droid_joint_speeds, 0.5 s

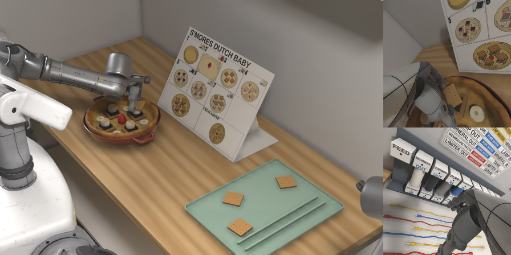R joints 63 71 -39 81 -116 79 -144, 714 -408 238, 0 0 -100, 97 -26 0, 104, tips 9 -10 133, 25 112 135, 7 113 135, -11 113 131. L joints 34 92 -56 101 49 -60 91, 580 666 62, 0 0 -100, -60 -80 0, 28, tips 14 -19 123, 17 -80 123, 7 -47 72, -11 -45 64. Torso joints 693. Base. Camera -81 -942 1163, 39 72 -57, 87 -48 -1

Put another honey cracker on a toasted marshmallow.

[0.00, 0.00, 0.00, 0.00, 0.00, 0.00, 0.00, 0.00, 0.000, 0.000, 0.000, 0.000, 0.000, 0.000, 0.000, 0.000, 0.000, 0.000, 0.000, 0.000, 0.00, -0.01, 0.00, -0.01, 0.00, 0.01, 0.00, 0.70, 0.000, 0.011, 0.005, 0.000, -0.009, 0.001, 0.000, 0.000, 0.000, 0.000, 0.000, 0.000, 0.000, 0.000, 0.000, 0.000]
